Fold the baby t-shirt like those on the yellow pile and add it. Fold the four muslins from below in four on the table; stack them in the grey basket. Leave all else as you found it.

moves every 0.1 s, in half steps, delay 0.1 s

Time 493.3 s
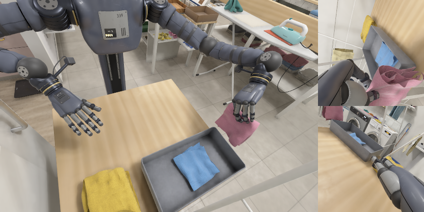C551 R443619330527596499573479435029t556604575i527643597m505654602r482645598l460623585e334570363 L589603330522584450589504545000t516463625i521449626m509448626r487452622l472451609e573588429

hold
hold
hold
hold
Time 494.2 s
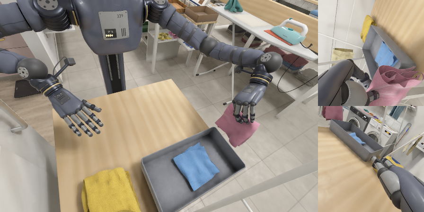C551 R443620329527596499573479435029t556604575i527643597m505654602r482645598l460623585e334570363 L589604329522584450589504545000t516463625i521449626m509448626r487452622l472451609e573588429

L519506484504500501500
L525510472506500501500
L523516465508500500500
L512522459506500499500
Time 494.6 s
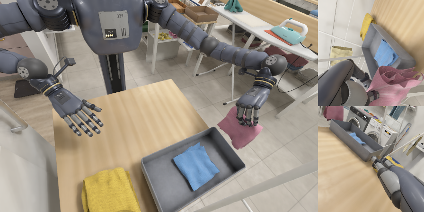C551 R443620329527596499573479435029t556604575i527643597m505654602r482645598l460623585e334570363 L593605326521585452589503545000t516463625i521449626m509448626r487452622l472451609e571585423

L499522457503500495500
L483518467503500495500
L468514476503500495500
L459510480501500494500
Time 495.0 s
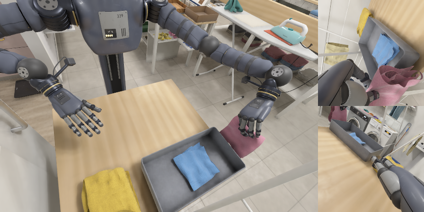C551 R443620329527596499573479435029t556604575i527643597m505654602r482645598l460623585e334570363 L593610318522587456589500545000t516463625i521449626m509448626r487452622l472451609e566580413

L455510479501500494500
L452508477501500496500
L450506476503500495500
L452508477503500495500
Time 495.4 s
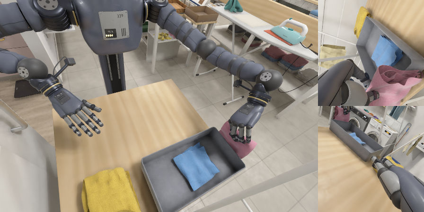C551 R443620329527596499573479435029t556604575i527643597m505654602r482645598l460623585e334570363 L584612313526586457589496545000t516463625i521449626m509448626r487452622l472451609e564584412

L455508479501500496500
L455508479501500496500
L455508479503500495500
L452508477503500495500
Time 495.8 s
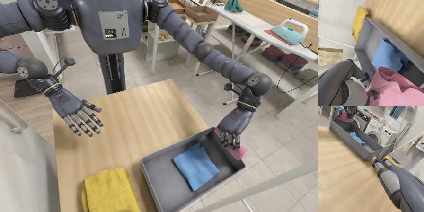C551 R443620329527596499573479435029t556604575i527643597m505654602r482645598l460623585e334570363 L574614309529586458589492545000t516463625i521449626m509448626r487452622l472451609e561586409

L452508477503500493500
L455508479503500493500
L457510480503500495500
L466508483501500496500
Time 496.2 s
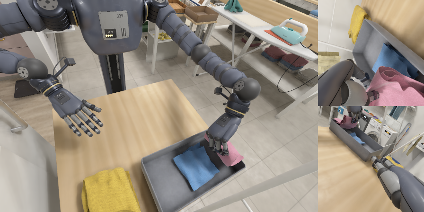C551 R443620329527596499573479435029t556604575i527643597m505654602r482645598l460623585e334570363 L564616304533586460589487544000t516463625i521449626m509448626r487452622l472451609e557587406

L477506488e496494491
L489502494e499496496
hold
hold
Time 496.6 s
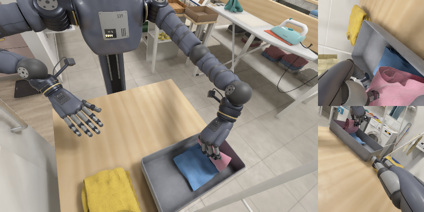C551 R443620329527596499573479435029t556604575i527643597m505654602r482645598l460623585e334570363 L559617301534585461588485544000t516463625i521449626m509448626r487452622l472451609e555586403

hold
hold
L495504497502500498500
L488508490503500495500
L478514484503500495500
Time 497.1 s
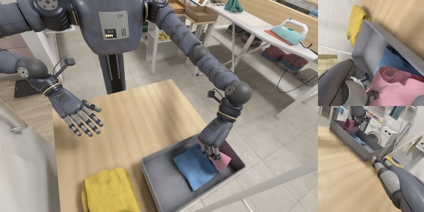C551 R443620329527596499573479435029t556604575i527643597m505654602r482645598l460623585e334570363 L558617301535585461588484544000t516463625i521449626m509448626r487452622l472451609e555586403

L474520483503500493500
L470524484503500493500
L472526485503500493500
L473528487503500493500
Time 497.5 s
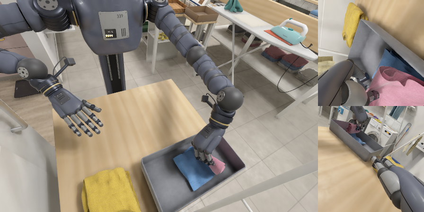C551 R443620329527596499573479435029t556604575i527643597m505654602r482645598l460623585e334570363 L553621297538585463587479544000t516463625i521449626m509448626r487452622l472451609e550586400

L475530489504500491500
L477532488504500491500
L480532490504500491500
L484526493503500493500
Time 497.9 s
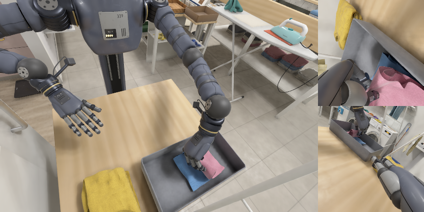C551 R443620329527596499573479435029t556604575i527643597m505654602r482645598l460623585e334570363 L548628294543583466586473543000t516463625i521449626m509448626r487452622l472451609e546587396

L491518496501500496500
L496510499502500498500
hold
hold
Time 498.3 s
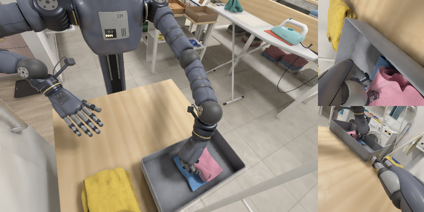C551 R443620329527596499573479435029t556604575i527643597m505654602r482645598l460623585e334570363 L546632293546582467585469543000t516463625i521449626m509448626r487452622l472451609e543588395

hold
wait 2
L496500499500500498500
L493502497501500496500
L489502496503502493500
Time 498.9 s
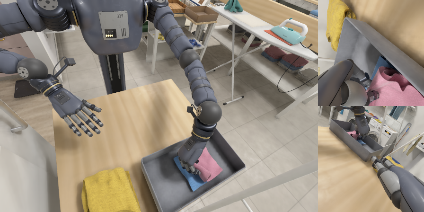C551 R443620329527596499573479435029t556604575i527643597m505654602r482645598l460623585e334570363 L546632293547582467585469543000t516463625i521449626m509448626r487452622l472451609e543588395

L489502496503502493500
L489502496501500494500
L493502497501500494500
L496502499
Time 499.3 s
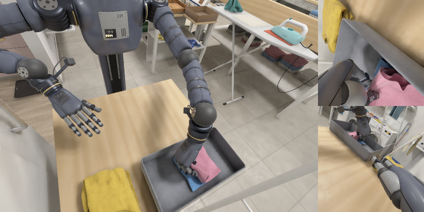C551 R443620329527596499573479435029t556604575i527643597m505654602r482645598l460623585e334570363 L543633292551580468583464542000t516463625i521449626m509448626r487452622l472451609e541588393

hold
hold
L498500498498500502500t504461479i497522489m496511493r500499500l500498500
L493500497497500505500t501480491i499508496m496501497r500492500l498491501
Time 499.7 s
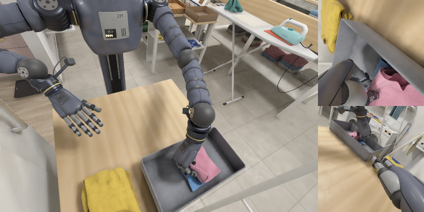C551 R443620329527596499573479435029t556604575i527643597m505654602r482645598l460623585e334570363 L543633292551580468583463541000t516463625i522449626m509448626r487452622l472451609e540588393

L491500496497500507500t499504498i499489499m497488499r499482500l499484501
L493498495497500507500t499514500i499484499m499484500r500480500l500483500
L493498495497500505500t499518501i499482499m499484500r500487500
L493500497497500505500t500512501i500490500m499492500r501494500l501492499
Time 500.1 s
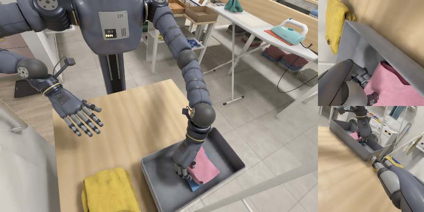C551 R443620329527596499573479435029t556604575i527643597m505654602r482645598l460623585e334570363 L541633291548581466585468542019t515469624i521436625m504434625r487433622l471434610e540588393

L491500498497500507500t500504500i500497500m500498500l501495500
L493498497497500507500i500501500m500501500l501497500
L493498495497500507500t500499500
L493500495497500507500
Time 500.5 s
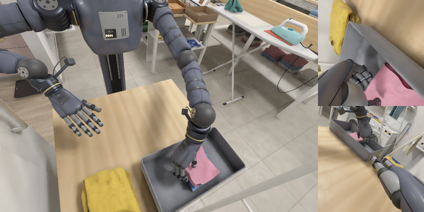C551 R443620329527596499573479435029t556604575i527643597m505654602r482645598l460623585e334570363 L540633290545582465586471543032t515477624i521430625m504430625r488430622l472428609e540589393

L491500498497500505500
L491500498497500505500
L493500497497500507500
L493498495497500507500
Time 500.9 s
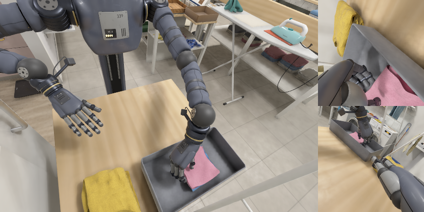C551 R443620329527596499573479435029t556604575i527643597m505654602r482645598l460623585e334570363 L538633289541583463587477543031t515476624i521430625m504430625r488430622l472428609e539590393

L491482496495498507500
L489464498496494509500
L492452502498488511500
L495446505500480512500
